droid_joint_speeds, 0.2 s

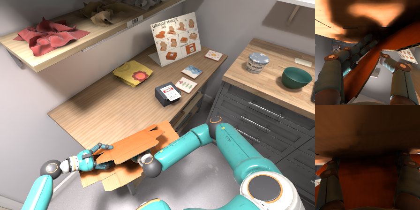R joints 64 42 -80 118 2 -85 11, 496 -90 819, 80 1 -60, 3 100 5, 126, tips 0 -75 146, 12 75 147, -12 74 147. L joints 46 35 -33 83 107 -61 -166, 490 14 860, -1 -92 -39, 100 -5 7, 37, tips 0 28 146, 12 -26 146, -12 -26 146. Torso joints 466. Base. Camera 105 20 1582, 55 -35 -76, -52 -86 2

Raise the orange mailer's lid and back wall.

[0.00, 0.00, 0.00, 0.00, 0.00, 0.00, 0.00, 0.00, 0.000, 0.000, 0.000, 0.000, 0.000, 0.000, 0.000, 0.000, 0.000, 0.00, 0.00, 0.00, 0.00, 0.00, 0.00, 0.00, 0.74, 0.000, 0.000, 0.000, 0.000, 0.000, 0.000, 0.000, 0.000, 0.000, 0.000, 0.000, 0.000, 0.00]
